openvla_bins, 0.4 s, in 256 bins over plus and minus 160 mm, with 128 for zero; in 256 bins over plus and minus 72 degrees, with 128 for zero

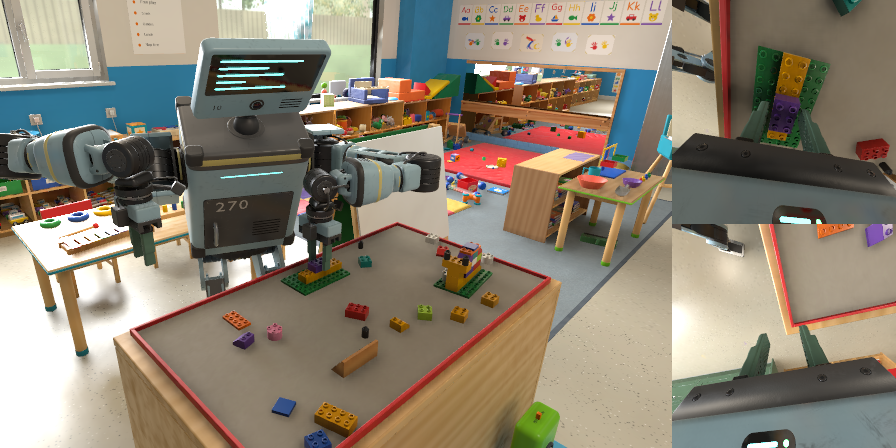R -398 64 947, -2 93 38, 70 28 -66, 42. L -44 98 1187, -3 93 38, 70 29 -66, 42. Base. Camera 598, 2 -92 -38

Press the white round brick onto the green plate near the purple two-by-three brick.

128 128 128 128 128 128 98 148 101 122 128 129 129 121 128 128 128
